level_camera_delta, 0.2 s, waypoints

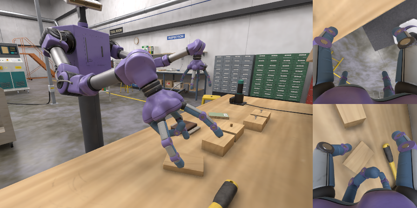R 81 245 437, 48 87 -14, -29 1 -96, 133, tips 0 -65 179, 109 0 179, 1 87 179, 26 0 114. L 301 159 1227, 2 99 15, -43 15 -89, 195, tips 0 110 179, 110 0 179, 0 -110 179, -110 0 179. Camera 321, 0 26 97, 100 0 0

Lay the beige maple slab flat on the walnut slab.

R501500501500500500490t500503500i500500500m499487501r500500501 L500500500499501500500
